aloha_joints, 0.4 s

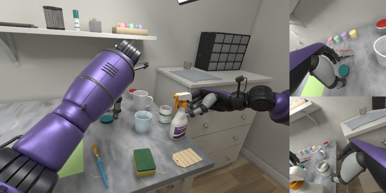R joints 28 46 -39 118 25 -42 97, 781 -185 78, 27 78 -56, 94 -33 0, 49, tips 26 30 217, 26 134 219, 11 76 130, -17 70 116, -37 68 104. L joints 55 11 -42 86 5 -105 67, 903 200 63, 0 0 -100, -82 -57 0, 91, tips 27 -23 218, 41 -140 219, 11 -140 219, -17 -70 116, -37 -68 104. Torso joints 406. Camera 235 287 435, 84 -37 -39, -38 -92 6
[0.954, 0.193, -0.738, 1.505, 0.079, -1.840, 1.167, 0.54, 0.027, -0.023, 0.218, 0.041, -0.140, 0.219, 0.011, -0.140, 0.219, -0.017, -0.070, 0.116, -0.037, -0.068, 0.104, 0.486, 0.810, -0.688, 2.053, 0.434, -0.728, 1.687, 0.29, 0.026, 0.030, 0.217, 0.026, 0.134, 0.219, 0.011, 0.076, 0.130, -0.017, 0.070, 0.116, -0.037, 0.068, 0.104, 0.406]

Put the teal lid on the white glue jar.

[0.949, 0.190, -0.740, 1.491, 0.075, -1.824, 1.169, 0.50, 0.026, -0.026, 0.218, 0.041, -0.138, 0.219, 0.011, -0.138, 0.219, -0.017, -0.070, 0.116, -0.037, -0.069, 0.104, 0.486, 0.810, -0.688, 2.054, 0.434, -0.728, 1.687, 0.29, 0.026, 0.030, 0.217, 0.026, 0.134, 0.219, 0.011, 0.076, 0.130, -0.018, 0.071, 0.116, -0.037, 0.068, 0.104, 0.406]
